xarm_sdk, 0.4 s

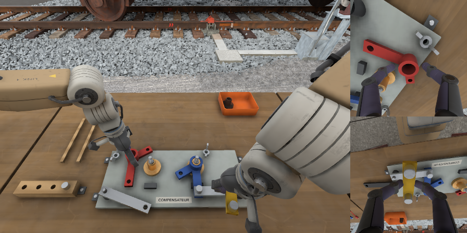R 260 -139 121, 21 -4 -98, 17 99 0, 20, tips 0 -18 145, 0 18 146. L 422 155 31, 7 -12 -99, 86 50 0, 60, tips 0 38 146, 0 -38 147. Base. Head 0 45. Camera 102 1 543, 71 0 -71, 0 -100 0
right.set_servo_cartesian([260.5, -138.8, 121.3, -179.8, 12.1, 170.4])
right.set_gripper_position(132)
right.move_thumb(0.0, -17.9, 144.9)
right.move_index(0.0, 18.2, 145.6)
left.set_servo_cartesian([421.7, 155.4, 30.5, -180.0, 7.9, 120.3])
left.set_gripper_position(404)
left.move_thumb(0.0, 38.2, 146.4)
left.move_index(0.0, -38.3, 146.6)
base.move(0.0, 0.0, 0.0)
head.move(0.1, 44.9)

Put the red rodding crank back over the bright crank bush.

right.set_servo_cartesian([260.6, -138.7, 122.1, -179.9, 12.1, 170.4])
right.set_gripper_position(33)
right.move_thumb(0.0, 3.1, 134.8)
right.move_index(0.0, -13.8, 129.6)
left.set_servo_cartesian([421.9, 155.5, 30.7, -180.0, 7.9, 120.3])
left.set_gripper_position(175)
left.move_thumb(0.0, 25.8, 146.4)
left.move_index(0.0, -23.7, 146.6)
base.move(0.0, -0.1, 0.0)
